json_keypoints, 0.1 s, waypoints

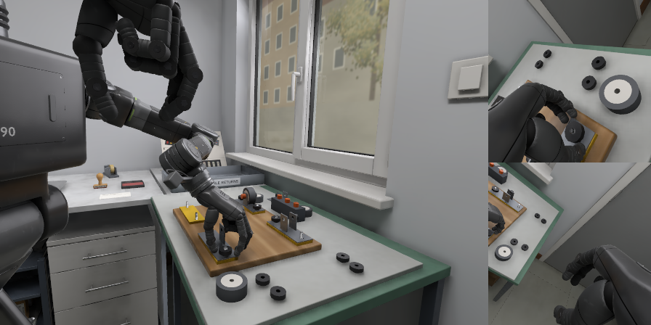R 416 -158 347, 0 0 -100, 82 58 0, 37, tips 15 21 124, 24 72 125, 6 73 125, -10 40 66, -22 39 59. L 421 135 57, 0 -1 -100, -99 -12 0, 36, tips 15 -21 125, 24 -72 125, 6 -72 125, -10 -40 66, -21 -39 60. Base. Camera 567 -385 335, -20 97 -15, 98 21 2
{"right": {"points": [415.6, -158.0, 467.2, 392.6, -174.6, 347.2, 439.0, -141.7, 347.2], "thumb": [14.8, 20.9, 124.4], "index": [23.5, 72.4, 125.5], "middle": [6.0, 72.9, 124.9], "ring": [-9.6, 40.2, 65.6], "little": [-21.6, 39.3, 59.0]}, "left": {"points": [420.4, 136.4, 177.4, 393.0, 131.7, 57.3, 449.0, 138.6, 57.5], "thumb": [14.8, -20.8, 124.7], "index": [23.9, -72.2, 125.4], "middle": [6.2, -72.2, 125.1], "ring": [-9.7, -40.3, 66.4], "little": [-21.3, -39.4, 59.9]}, "base": [0.0, 0.0, 0.000]}

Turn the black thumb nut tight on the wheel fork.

{"right": {"points": [416.0, -157.8, 467.0, 392.5, -174.2, 347.1, 439.0, -141.7, 347.0], "thumb": [14.4, 20.9, 124.2], "index": [24.7, 71.4, 125.1], "middle": [6.1, 72.2, 125.0], "ring": [-9.6, 40.2, 65.7], "little": [-21.3, 39.3, 58.7]}, "left": {"points": [421.2, 136.0, 176.2, 394.7, 125.0, 56.3, 447.3, 146.0, 56.1], "thumb": [14.8, -20.0, 124.3], "index": [23.7, -71.8, 125.3], "middle": [6.3, -72.1, 125.0], "ring": [-9.8, -40.6, 66.2], "little": [-21.1, -39.3, 60.2]}, "base": [0.1, -0.1, -0.001]}
